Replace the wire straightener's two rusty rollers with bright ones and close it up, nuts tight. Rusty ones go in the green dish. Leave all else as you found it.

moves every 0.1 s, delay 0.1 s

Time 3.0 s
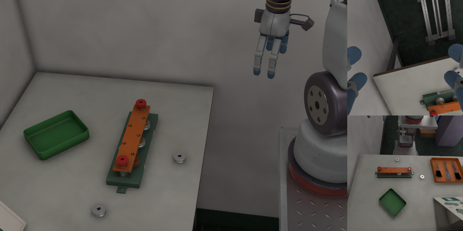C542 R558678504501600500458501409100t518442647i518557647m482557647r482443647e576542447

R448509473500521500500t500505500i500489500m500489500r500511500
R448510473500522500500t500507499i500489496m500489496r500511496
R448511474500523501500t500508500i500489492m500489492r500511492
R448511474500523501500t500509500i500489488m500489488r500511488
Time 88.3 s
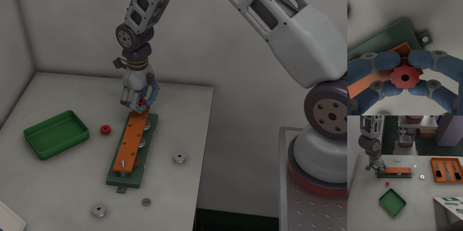C542 R472725515500600500538500592007t518488629i518511630m482510629r482490629e514585480

R500499500500438500500
R499499499500438500500
R499499499500438500500
R500499499499438500500
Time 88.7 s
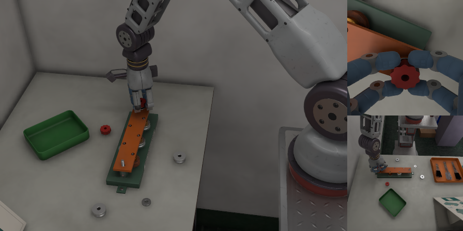C542 R472725515500600501453499588007t518488629i518511630m482510629r482490629e514585480

R500499499499438500500i500491495
R500499499500438501500
R500499499500437501500
R500499499500437500500
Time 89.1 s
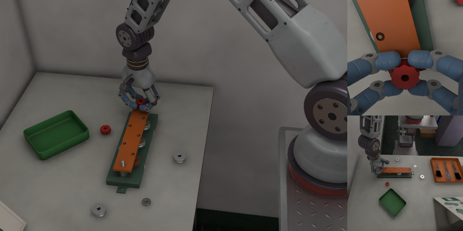C542 R472725515500600500405500530007t518488629i518511630m482510629r482490629e514585480

R500499499500438500500
R500499499500438500500
R500499499500438500500
R500499499500438500500
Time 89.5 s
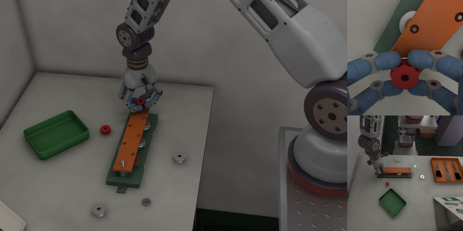C542 R472725515500600500423500436007t518488629i518511630m482510629r482490629e514585480

R500499499500438501500
R500499499500438501500
R501499500500438500500
R500500500500438500500
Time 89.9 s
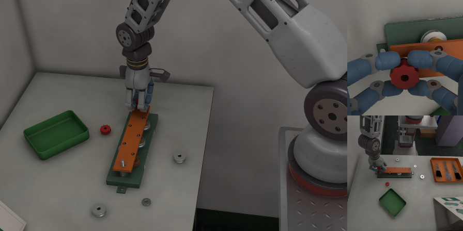C542 R472725514500600500501500400007t518488629i518510629m482510629r482490629e514585480

R500500500500442500500
R500499500500462500500
R500497500
Rt500503499i500493496m500495498r500506497
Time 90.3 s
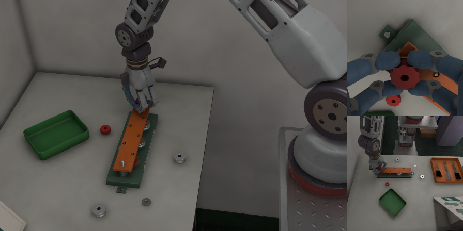C542 R472724514501600500562500422007t518488629i518510629m482510629r482490629e514584480

R500499500500500501500t500502499i500494497m500497499r500505498
hold
R500500500500500500500
R500500500m500496498r500505497
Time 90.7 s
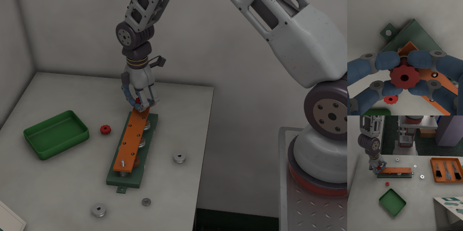C542 R472724514500600500563500422007t518487629i518510630m482510629r482490630e514584480

hold
R500499500
R500495500
R498491501500501500500
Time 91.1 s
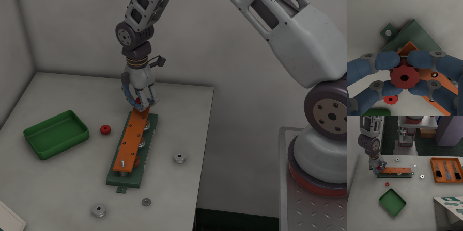C542 R472724514500600500563500422007t518487629i518510630m482510629r482490630e514584480

R490488506500508500500
R479490512500517500500
R466503519500530500500
R456519524500541500500
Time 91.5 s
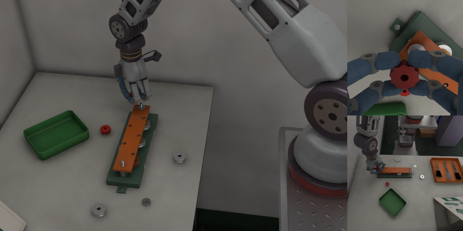C542 R466720518500600500549500413007t518487629i518510630m482510629r482490630e514584479

R456533525500545500500
R463537521500543500500t500504498i500493496m500495497r500507496
R476537514500533500500i500492496m500494497r500508495
R487533507500523500500t500505497m500493497
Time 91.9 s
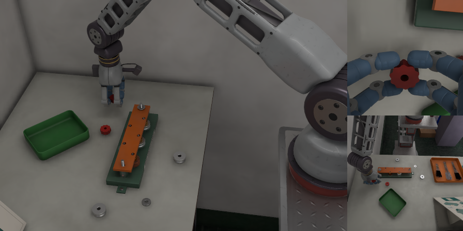C542 R449735527500600499486500401007t518488629i518510629m482510629r482490629e503607485

R495524503500512500500
R498516501t500502499i500495497m500497499r500505498
R500508500
R500502500501500501500
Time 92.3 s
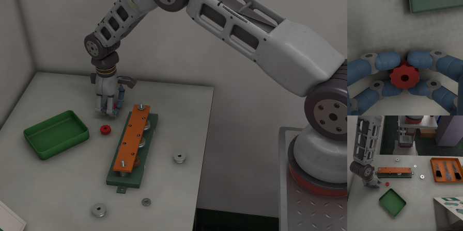C542 R447742528500600499475499403007t518488629i518511630m482510629r482490630e501614487

Ri500494497m500496498r500505497
R500500500
Ri500496498m500497499r500504498
Rt500501499i500498499m500499499r500501499
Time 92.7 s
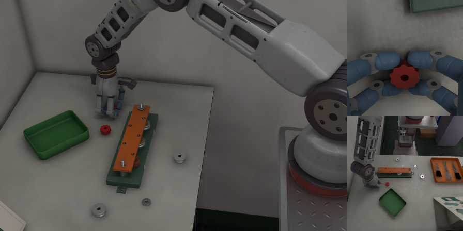C542 R447742528500600500475500403007t518487629i518511630m482510629r482490630e501613487

R500499500t500499500i500501500m500501500r500499500
hold
R500499500t500499500i500501500m500501500r500499500
Rt500499500m500501500
Rt500496500i500503500m500503500r500497500
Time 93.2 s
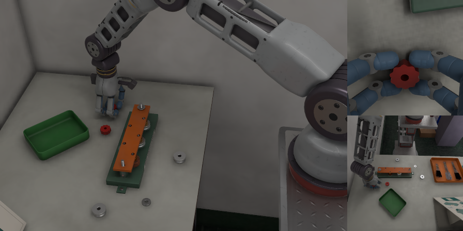C542 R447742528500600500475500403010t518486629i518512630m482511630r482488630e501613487

Rt500492501i500508500m500509500r500491500
R500498500t500488501i500513500m500514500r500487500
R500491500t500493501i500510500m500511501r500490500
R501482500500503500500t500498500i500505500m500505500r500496500
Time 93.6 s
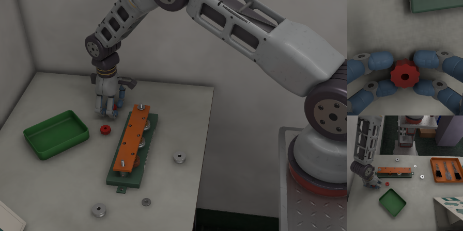C542 R447741528500600500475500403029t518476630i518521630m482521630r482479630e501612486

R505473498500516500500i500500501m500500501
R511468496500531499500t500502500
R520467492500545499500i500499500
R527470490500553500500
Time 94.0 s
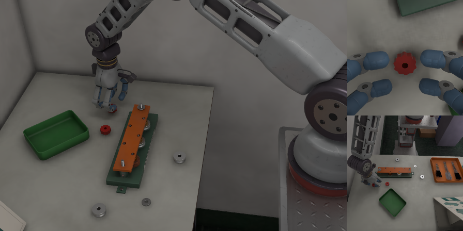C542 R450730527500600500448500415031t518477630i518523631m482523631r482477630e506600484

R532475488500557500500
R534480487499556499500
R534489487499549499500
R531496489500540499500
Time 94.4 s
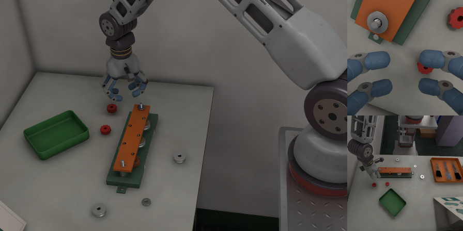C542 R464720522500600500403500477030t518477630i518523630m482523631r482477630e514586481

R523502491500528499500
R514505495500517500500
R507504498500508500500
hold
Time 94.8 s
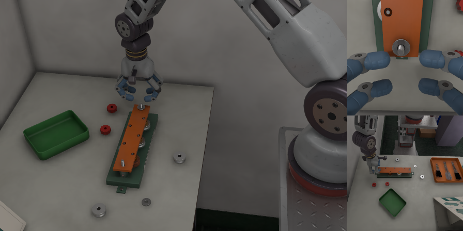C542 R472721519500600500401500513030t518477630i518523630m482523631r482477630e516583481

hold
hold
R500503500499500500500
R500507501
R500512501
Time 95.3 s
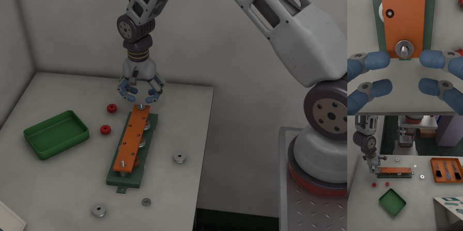C542 R473722519500600500401500514030t518477630i518523630m482523631r482477630e516584482

R500515500
R500515500
R500511500
R500506500
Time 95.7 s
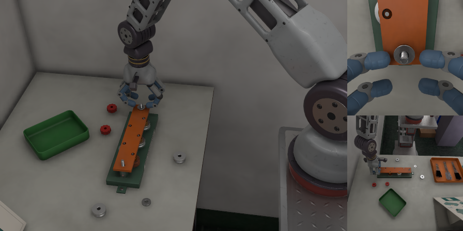C542 R472727519500600500401500514030t518477630i518523630m482523631r482477630e514588483

hold
Ri500500501
hold
Ri500499501m500498500r500501501
Rt500504501i500496501m500495500r500504501
Rr500505500
Ri500495501m500495500r500505500
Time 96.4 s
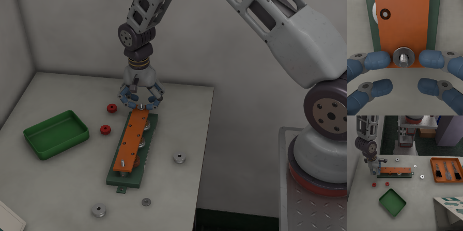C542 R472728519500600499401500514028t518478630i518522630m482521631r482478631e514588483

Rt500503500i500495500m500495500r500505500
Ri500495500m500495500r500505500
Rt500498500i500501500m500495500r500505500
Ri500501500m500495500r500505500
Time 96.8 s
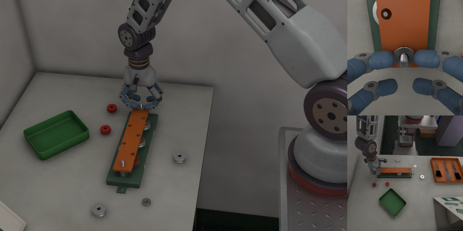C542 R472728519500600499401500514020t518482631i518517631m482515631r482485631e514588483

Rm500495500r500505500
R500500500m500495500r500505500
Rm500495500r500505500
R500501500m500495500r500505500
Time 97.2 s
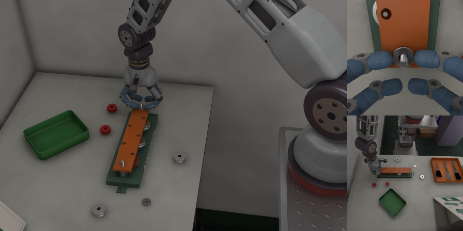C542 R472728519500600499401500514022t518480630i518518630m482509631r482490631e514588483

Rt500503500i500499500m500499499r500501499
Rt500505499i500496498m500497497r500503497
Rt500506499i500494498m500495497r500505497
Ri500494498
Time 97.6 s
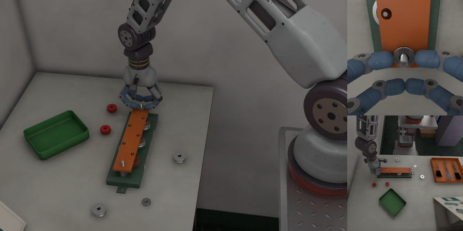C542 R472728519500600499401500514020t518482630i518518630m482506630r482493630e514588483

Rt500504499i500494498
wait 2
R500496500
R500492499
R500490499501500500500
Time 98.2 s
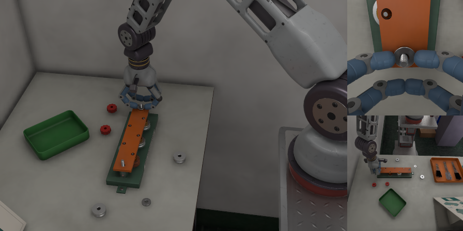C542 R472727519500600500401500514018t518483631i518517630m482506630r482493630e514587483

R500490500
R500489500t500505498i500493498m500494497r500506497
R502489501
R509490504
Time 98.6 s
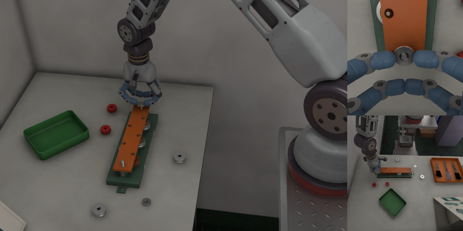C542 R473723519500600500401500514017t518483631i518517631m482505630r482494630e516584481

R518493509
R530506515
R540521519
R542532520
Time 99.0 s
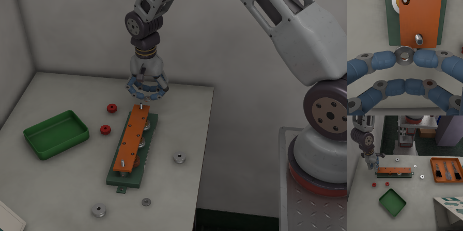C542 R482723524500600500401500514017t518483631i518517631m482505630r482494630e521583486

R536535517
R525535512
R515531506
R506522503
